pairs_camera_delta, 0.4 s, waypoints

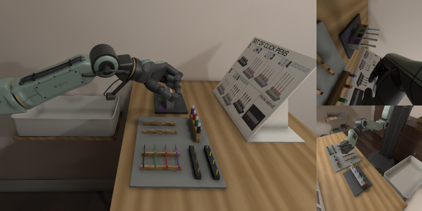R 71 -33 716, 82 57 5, 28 -48 83, 7, tips 22 36 129, 24 72 130, 8 52 89, -13 48 80. Camera 1225, 3 -90 -43

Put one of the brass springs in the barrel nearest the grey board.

position x=+16 y=+48 z=-50 rotation rx=+0.7 ry=-0.4 rz=+3.0 grip=-1 thumb thumb_x=+0 thumb_y=+2 thumb_z=+0 index index_x=+0 index_y=-1 index_z=+0 middle middle_x=+0 middle_y=+0 middle_z=+0 ring ring_x=+0 ring_y=+0 ring_z=+0
